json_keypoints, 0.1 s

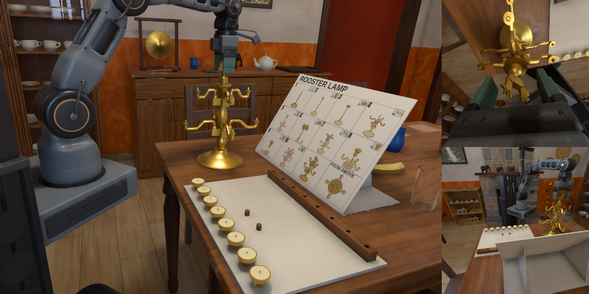R 537 -173 1097, 1 1 -100, -69 -73 -1, 73. Base. Camera -406 -669 1211, 83 44 -35, 48 -88 4
{"arm": {"points": [536.4, -174.4, 1216.8, 569.4, -139.5, 1097.4, 505.4, -207.2, 1096.2]}, "base": [0.0, 0.0, 0.000]}

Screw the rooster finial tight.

{"arm": {"points": [536.6, -174.5, 1216.7, 552.5, -151.4, 1097.0, 522.4, -195.3, 1096.4]}}
